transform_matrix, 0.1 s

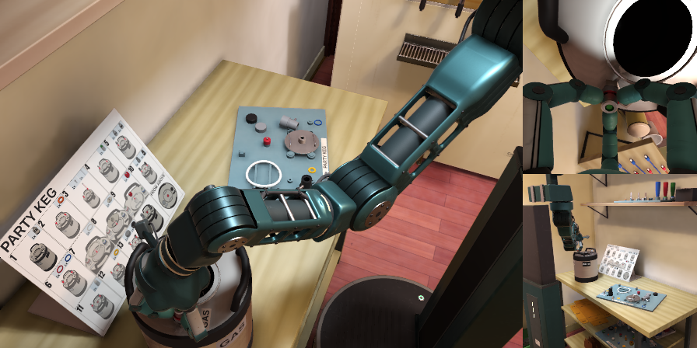R 503 382 1047, 2 2 -100, -96 -29 -2, 19, tips 0 -18 134, 16 9 134, -15 9 134. Base. Camera 321 665 1705, 14 -67 -73, -98 -20 0
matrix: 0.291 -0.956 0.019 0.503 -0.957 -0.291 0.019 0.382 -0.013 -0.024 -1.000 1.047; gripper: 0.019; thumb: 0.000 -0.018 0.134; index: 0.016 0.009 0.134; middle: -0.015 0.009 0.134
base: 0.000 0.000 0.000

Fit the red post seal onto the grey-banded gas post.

matrix: 0.292 -0.957 -0.001 0.503 -0.957 -0.292 0.003 0.382 -0.003 0.000 -1.000 1.039; gripper: 0.004; thumb: 0.000 -0.012 0.134; index: 0.007 0.004 0.131; middle: -0.006 0.004 0.131
